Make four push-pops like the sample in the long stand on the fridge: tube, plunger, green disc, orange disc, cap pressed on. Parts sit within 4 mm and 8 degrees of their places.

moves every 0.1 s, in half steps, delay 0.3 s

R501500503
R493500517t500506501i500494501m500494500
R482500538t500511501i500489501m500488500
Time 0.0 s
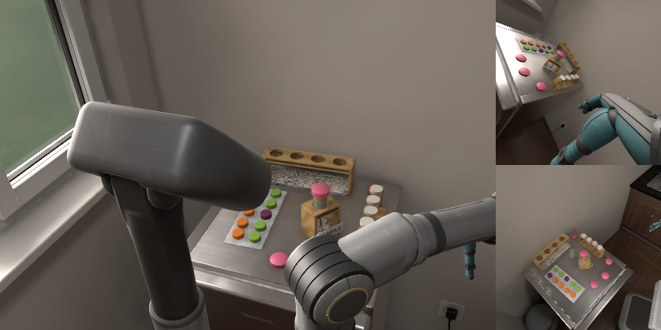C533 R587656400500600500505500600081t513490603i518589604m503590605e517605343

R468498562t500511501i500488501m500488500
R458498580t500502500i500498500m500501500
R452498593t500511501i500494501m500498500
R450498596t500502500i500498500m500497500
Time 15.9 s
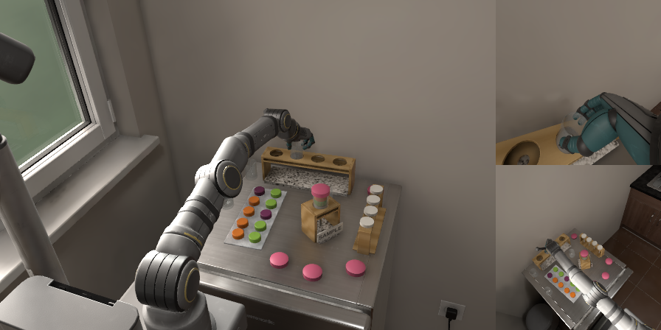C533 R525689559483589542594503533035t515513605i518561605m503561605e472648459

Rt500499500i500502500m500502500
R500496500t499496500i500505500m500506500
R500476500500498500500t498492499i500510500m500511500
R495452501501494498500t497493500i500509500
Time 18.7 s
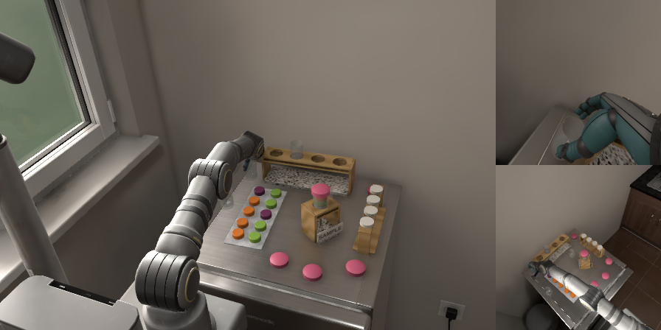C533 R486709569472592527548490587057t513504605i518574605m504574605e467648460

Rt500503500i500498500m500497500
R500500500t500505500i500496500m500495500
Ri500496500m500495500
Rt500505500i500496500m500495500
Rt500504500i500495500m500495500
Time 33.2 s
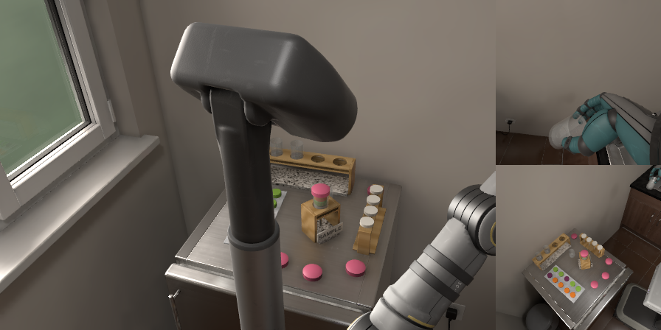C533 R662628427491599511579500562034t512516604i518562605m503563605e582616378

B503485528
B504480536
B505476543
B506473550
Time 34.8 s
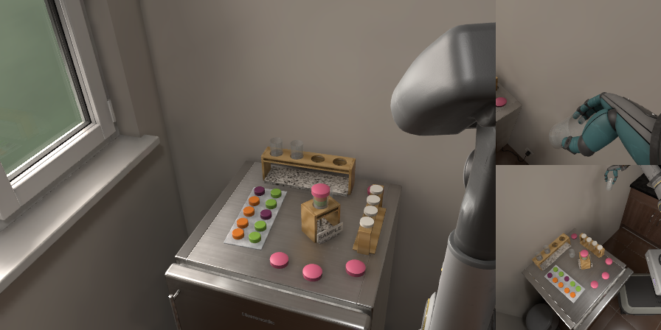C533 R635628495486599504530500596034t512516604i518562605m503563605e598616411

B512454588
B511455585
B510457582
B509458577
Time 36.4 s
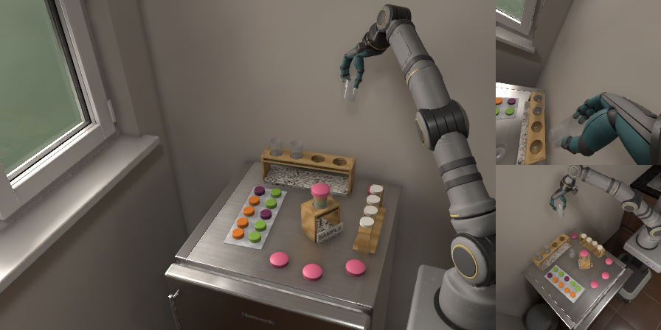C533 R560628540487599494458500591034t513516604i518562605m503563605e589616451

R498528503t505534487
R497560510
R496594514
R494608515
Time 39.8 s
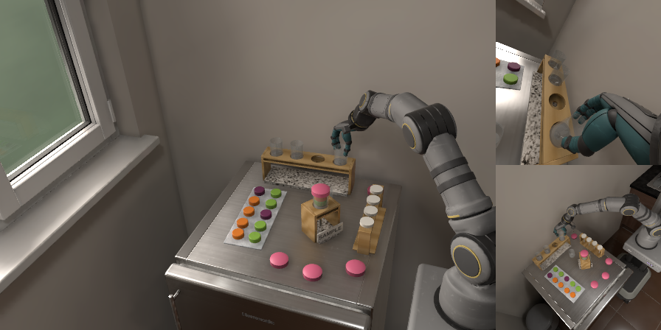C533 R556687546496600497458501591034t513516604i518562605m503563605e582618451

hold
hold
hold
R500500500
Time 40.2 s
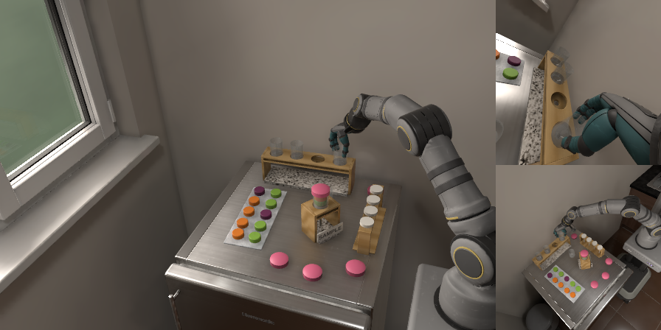C533 R556688546500600499458501591034t513516604i518562605m503563605e581618450

R501502498
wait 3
Rt502526492i499482495m501490497
R498502499t500509498i500494499m500497499
Rt500499500i500501500m500501500
Rt500499500m500501500
Rt500499500i500502500m500502500
R500498500t500499500i500502500m500502500
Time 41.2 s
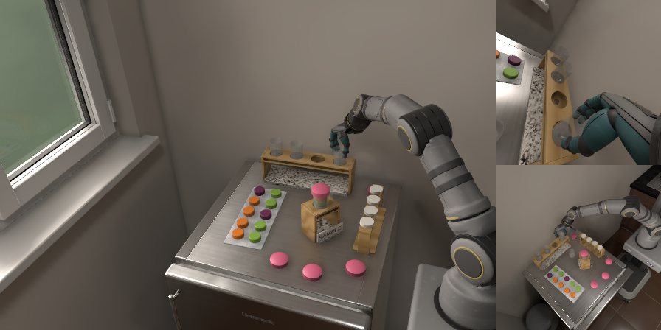C533 R556688546500600499458501591036t513514604i518562605m503563605e581618450

R500478500500498500500t501494500i500506500m500506500
R496456495500494500500t500490500i500511500m500510500
R478448466502484501500t500492500i500509500
R458460433500474500500t500496500i500504500m500504500
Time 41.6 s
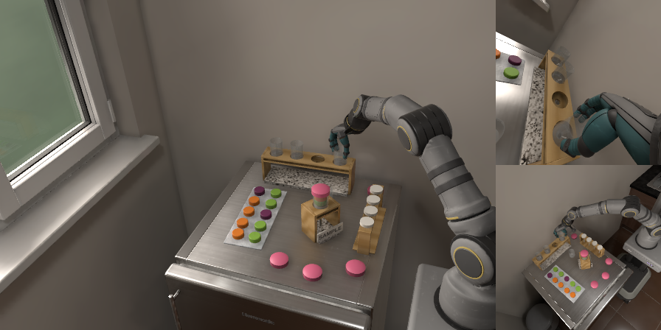C533 R556688546500600499458501591042t513511604i518566605m503567605e581618450

R444494406500466500500
R438530401500462500500
R447568413500462500500
R459590432500462500500
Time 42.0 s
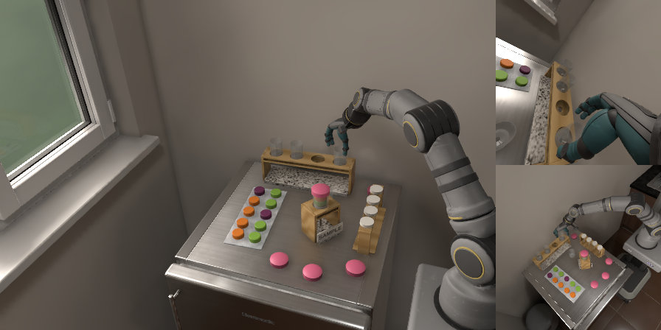C533 R550681537500600499447501585058t513504604i518574605m503574605e583611443

R474594457500468500500
R486582476500474500500
R494552490500484500500e502518524
hold
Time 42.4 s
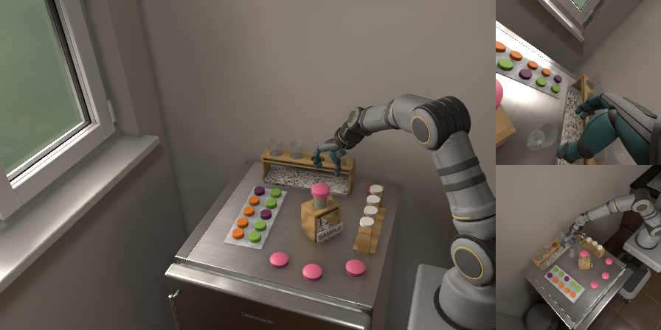C533 R543694524500600500429500571058t513504604i518574605m503574605e585610442

R498506499
hold
hold
R500514500
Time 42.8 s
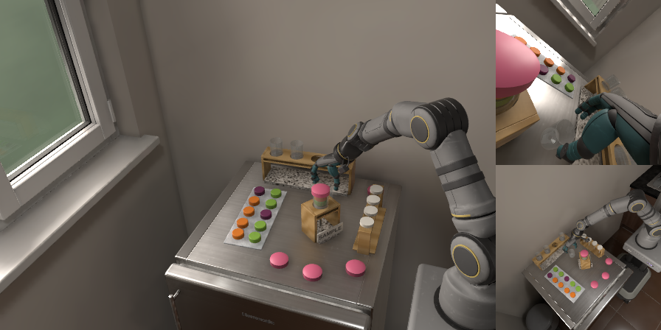C533 R542701523501600500424500565058t513504604i518574605m503574605e585612445

R500528500
R498542499
R497542501499500502500
R500532500
hold
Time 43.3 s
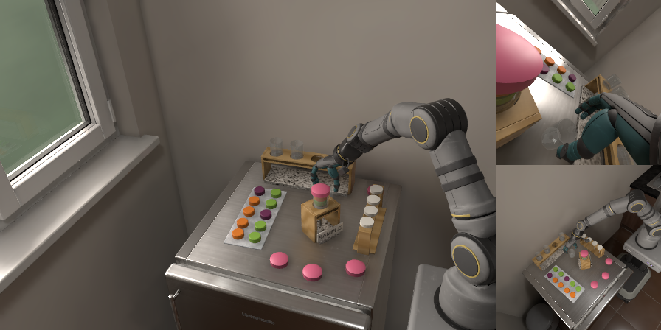C533 R542704523501600500424500565058t513504604i518574605m503574605e585614447

hold
hold
R497500501t500504500i500497500m500497500
R497502501t500506500i500495500m500495500
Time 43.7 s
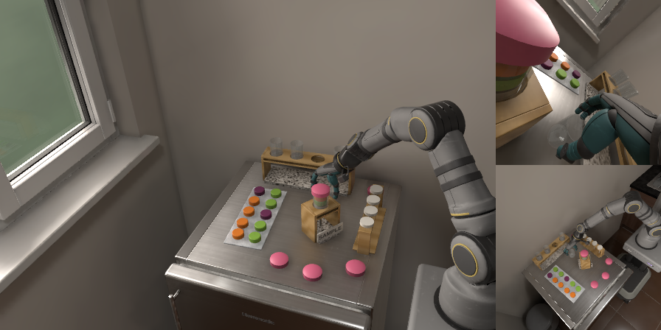C533 R542709523500600500425500566058t513504604i518574605m503574605e586615449

Rt500506500i500495500
Rt500505500i500495500m500495500
Rt500505500i500495500m500495500
Rt500504500i500495500m500495500
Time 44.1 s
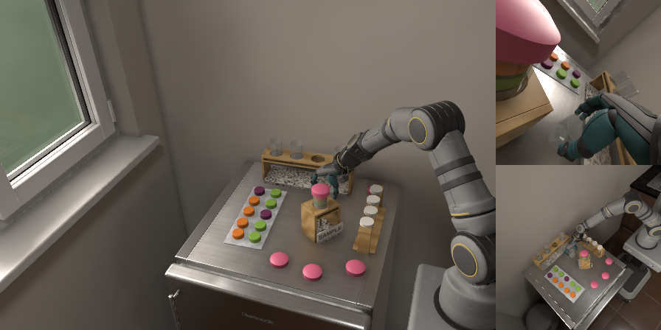C533 R542709523500600500424500566049t513509604i518570605m503570605e586615449

Rt500504500i500495500m500495500
R500496500t500504500i500495500m500495500
R500480500500502500500t500499500i499500500m500495500
R499456502500504500500t500507499i499496499m500498499
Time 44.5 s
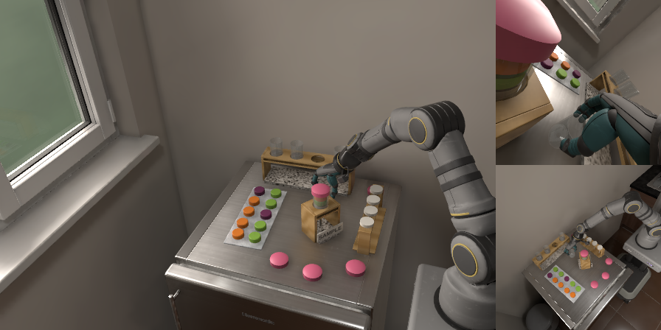C533 R542709523500600500424500566039t513513604i518564605m503565605e586615449

R499426506498512503500t501521495i499488497m501495498
R500402516497520505500t503533490i500480495m501491497
R500392532493528508500t503534489i500479494m501489497
R500392551493530508500t503534488i499477493m500487496
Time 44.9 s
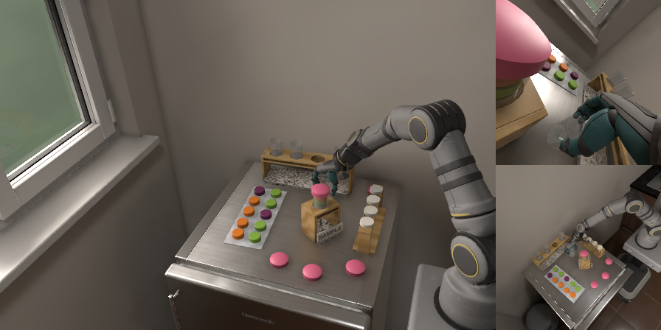C533 R542703523499600500426500567036t513514604i517562605m503563605e585613446

R498406573493530508500m500486496
R499424592493530508500
R498452606493530508500m501487496
R498478610495530509500
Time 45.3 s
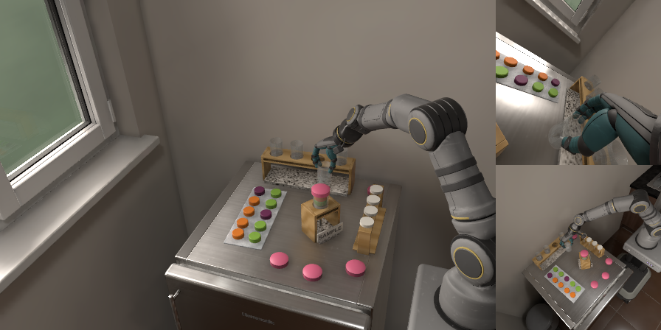C533 R541685530494600496438499579034t513516604i518562605m503563605e583611443

R498504594496526507500
R499520569499520506500
R500522539500512504500
hold
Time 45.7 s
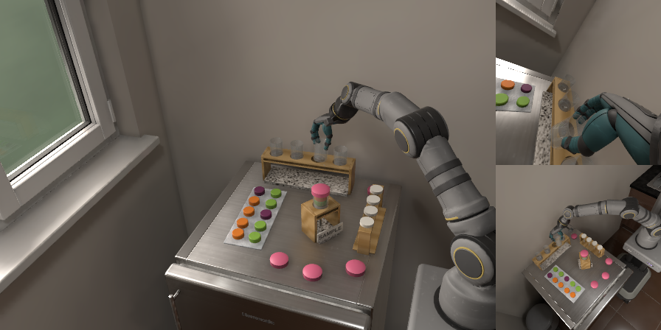C533 R541679548489599494453501588034t513516604i518562605m503563605e579623454

hold
hold
hold
R496510500
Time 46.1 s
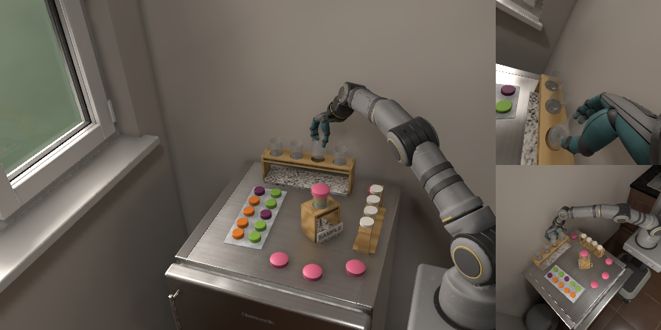C533 R541682553487599494458500591034t513516604i518562605m503563605e579629458

R496520500499500497500
R497522501
R503514502
R502510501503500495500
R495510497507500488500
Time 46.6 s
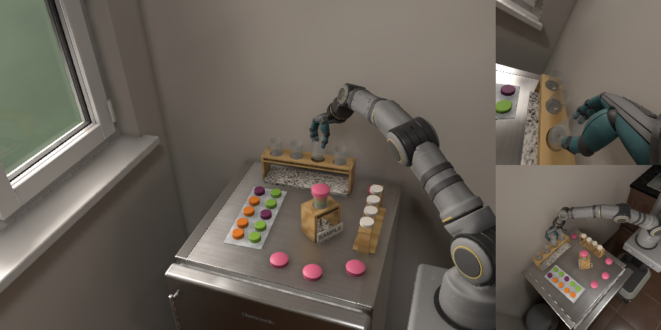C533 R541684553488599494458500591034t513516604i518562605m503563605e578630458

R488514493508500482500
R485512494510500478500
R490510494
R495504497505500491500
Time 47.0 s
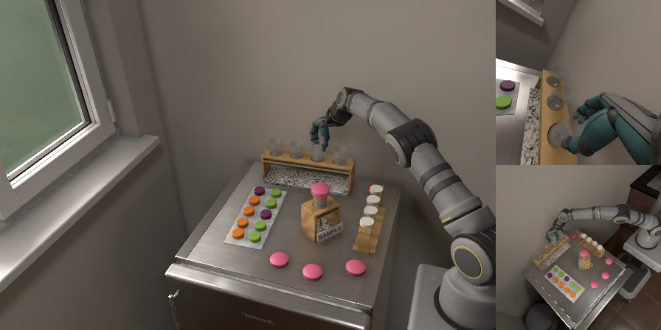C533 R541686553492600496458500591034t513516604i518562605m503563605e576630457

hold
hold
hold
R500500500t503527492i499483495m500490497
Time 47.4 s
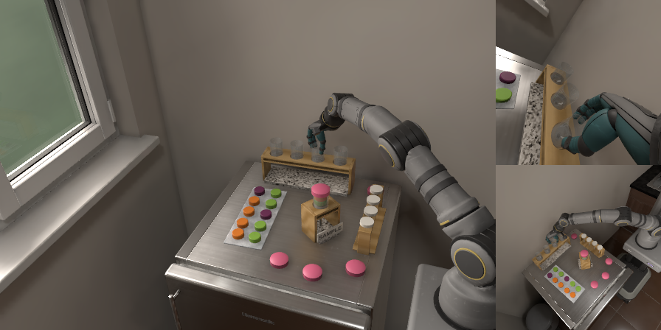C533 R539688553500600500458500591034t513516604i518562605m503563605e573630455

R500502500t501509498i500494499m500497499
Rt500499500i500501500m500501500
Ri500501500
Rt500499500i500502500m500502500
R498498499t500499500i500502500m500502500
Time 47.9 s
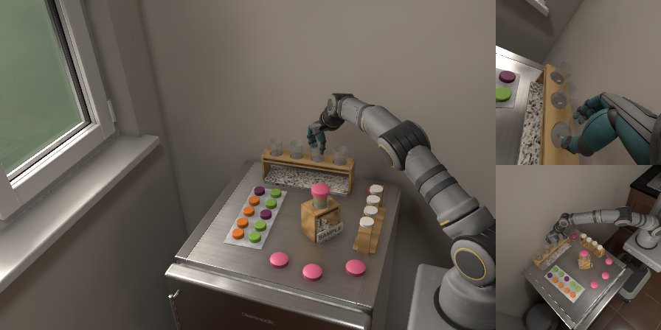C533 R540688553500600500458500591036t513514604i518562605m503563605e573630455

R499476497500498500500t500494500i500505500m500506500
R505454491500494500500t500489500i500511500m500510500
R525442461500484500500t500492500i500509500m500508500
R548448426500472500500t500496500i500505500
R564464396500464500500
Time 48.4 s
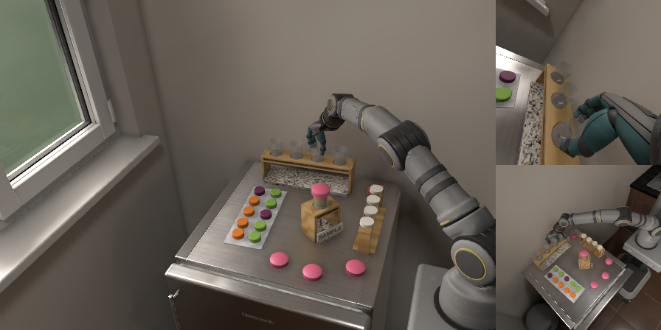C533 R539686552500600500457500590045t513510604i518567605m503568605e574628455

R570478381498460499500
R572494378498458499500t500501500
R572504378498458499500
R574514379498458499500
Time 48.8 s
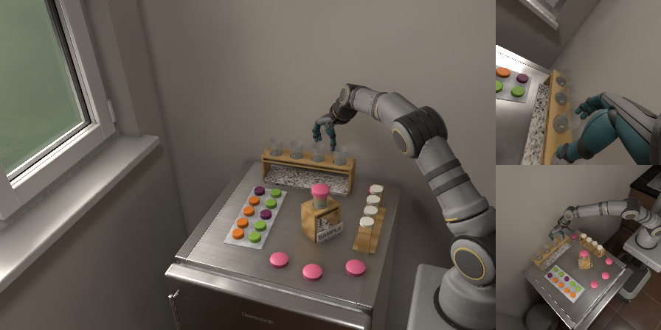C533 R547678540500600501444499583058t513504604i518574605m503574605e583612444

R573522380498460499500
R570536386497460501500
R565548394497460501500
R550558416498464499500
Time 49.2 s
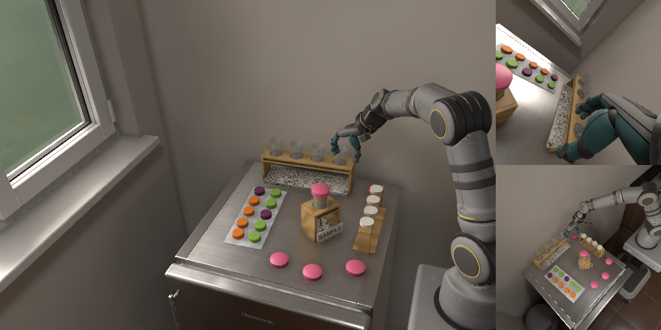C533 R560679519500600501425500567057t513505604i518574605m503574605e595602431

R534560443498472499500
R517544471498482499500
hold
hold
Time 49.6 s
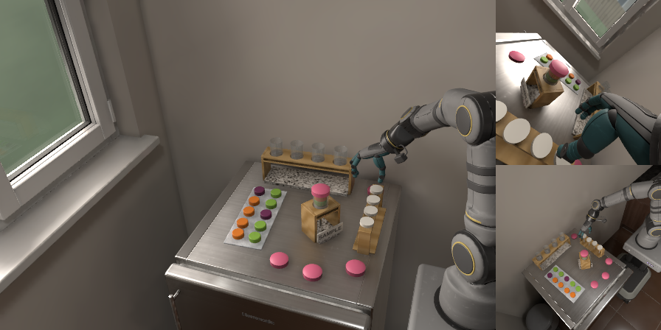C533 R570687502500600501413499548057t513505604i518574605m503574605e599599426

hold
hold
R500524500498496499500t500505500i500495500m501495500
R500544500498490499500
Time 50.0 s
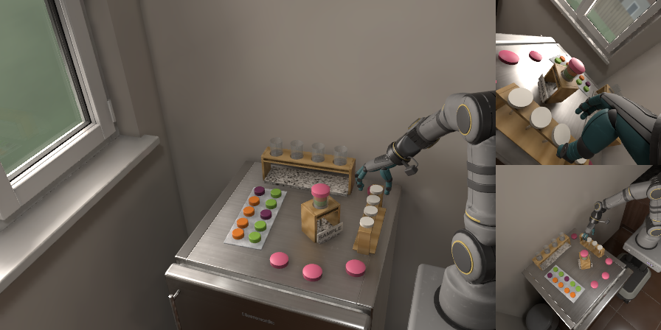C533 R572691500500600501410500543057t513505604i518574605m503574605e599600427

R499552502m500495500
R499538502500494500500t500509500i500495500
Rt500501500i500499500m500499500
hold
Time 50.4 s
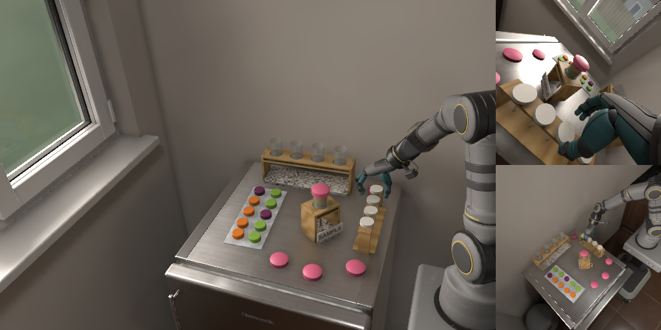C533 R572697500501600500408501540048t513509604i518570605m504570605e599601431

R500502500
hold
hold
R497502501t500503500i500497500m500497500
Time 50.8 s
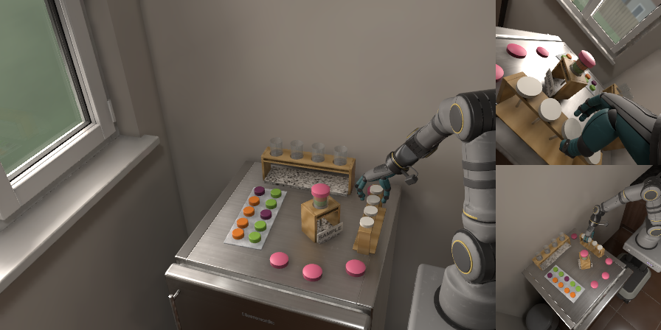C533 R572699500500600500408500539046t513510604i518568605m504569605e598602433

Rt500505500i500495500m500495500
R497502501i500495500m500495500
Rt500504500i500495500m500495500
Rt500504500i500495500m500495500
Rt500504500i500495500m500495500
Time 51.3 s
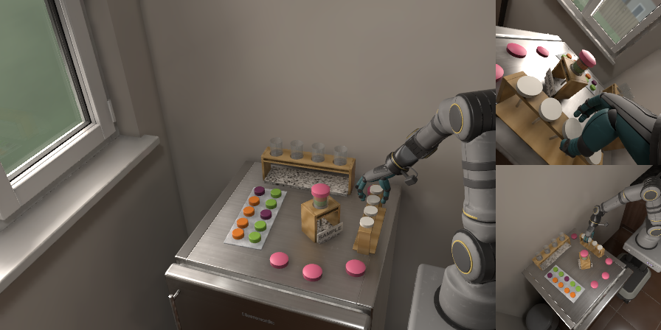C533 R572699500500600500408500539038t513514604i518564605m504565605e598602433

Rt500499500i500495500m500495500
R500496500t500503500i500498500m500499500
R500476500t501510498i500496499m500498499
R500450500t501518496i499493498m500497498
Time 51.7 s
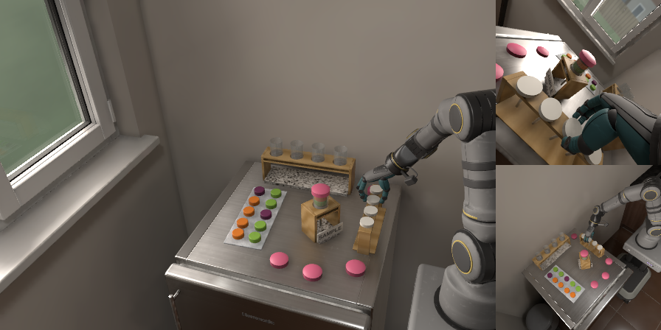C533 R572700500500600500408500539032t513515605i518560605m504560606e598602433

R499416502t501517496i499491497m500495498
R498390503t500512498i499492498
R495376509500504500500
R492376521500510500500t501513498i500491499m500494499
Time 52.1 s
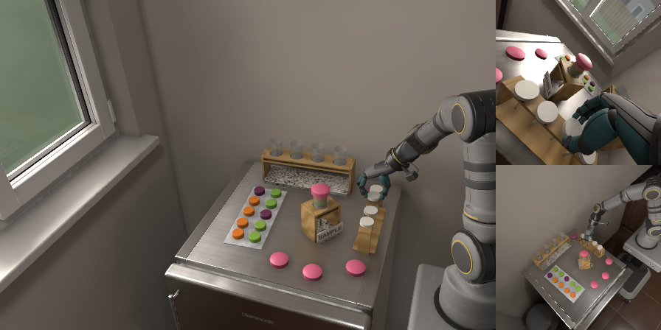C533 R572693500500600500408500539030t513518604i518559605m503560605e599600429

R481390547499518502500t501515497i500490498
R473408577500524500500t501514497i500492498
R463430601498526499500t501513497
R459444613500528500500t501514497i499491498
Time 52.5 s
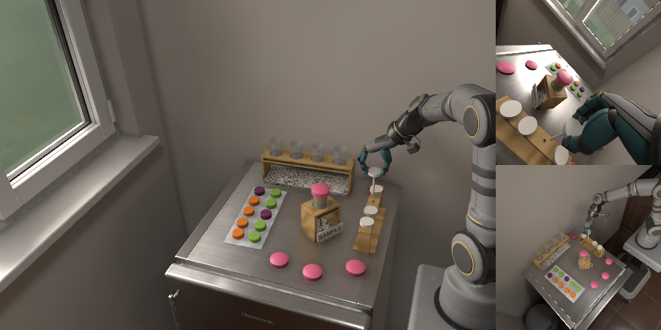C533 R571672503500600500410500544029t513517604i518559605m503560605e600598421

R458458619500528500500t501516496i499490498m501494498
R458468622502528501500t501517496
R457480623502528501500
R458492619502526501500
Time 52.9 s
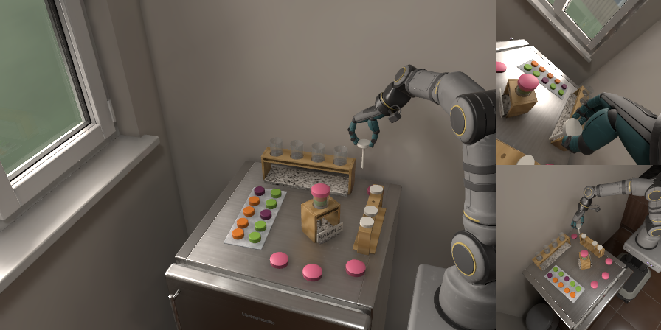C533 R565661521501600499418501557029t513517604i518559605m503560606e596602432

R464512600502524501500
R473526573502518501500
R486526540502512501500
hold
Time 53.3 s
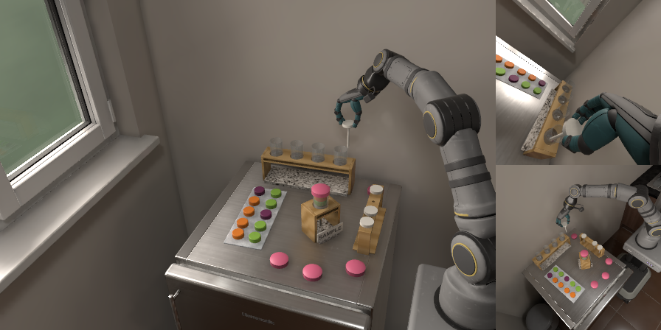C533 R558658541501600499428501569029t513518604i518559606m504560606e590613448

Rt501511498i500493498m500495498
hold
hold
R497526501501500498500
